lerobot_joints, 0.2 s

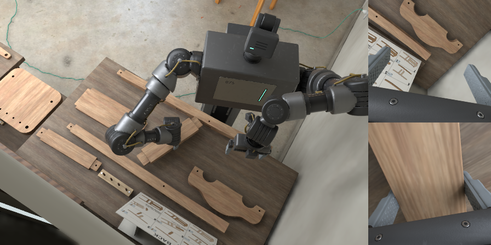R joints 65 34 -130 137 -65 -53 54, 205 -265 57, 0 0 -100, -71 -71 0, 85. L joints 145 4 -110 111 -53 45 -157, 387 16 520, 0 0 -100, 0 100 0, 110. Torso joints 869. Base. Camera 772 -229 1551, -42 1 -91, -13 99 7
{"right_j1.pos": 64.9, "right_j2.pos": 33.6, "right_j3.pos": -130.2, "right_j4.pos": 137.4, "right_j5.pos": -65.2, "right_j6.pos": -53.4, "right_j7.pos": 54.5, "right_grip.pos": 77, "left_j1.pos": 145.0, "left_j2.pos": 3.9, "left_j3.pos": -109.5, "left_j4.pos": 111.1, "left_j5.pos": -52.8, "left_j6.pos": 45.4, "left_j7.pos": -156.9, "left_grip.pos": 100, "t1.pos": 868.9, "forward.pos": 0.0, "left.pos": 0.0, "turn_left.pos": 0.0}

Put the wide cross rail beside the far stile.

{"right_j1.pos": 63.5, "right_j2.pos": 36.0, "right_j3.pos": -128.0, "right_j4.pos": 137.8, "right_j5.pos": -66.4, "right_j6.pos": -53.5, "right_j7.pos": 51.7, "right_grip.pos": 64, "left_j1.pos": 145.0, "left_j2.pos": 4.0, "left_j3.pos": -109.6, "left_j4.pos": 111.2, "left_j5.pos": -52.8, "left_j6.pos": 45.4, "left_j7.pos": -157.0, "left_grip.pos": 100, "t1.pos": 869.1, "forward.pos": 0.2, "left.pos": 0.0, "turn_left.pos": 0.0}
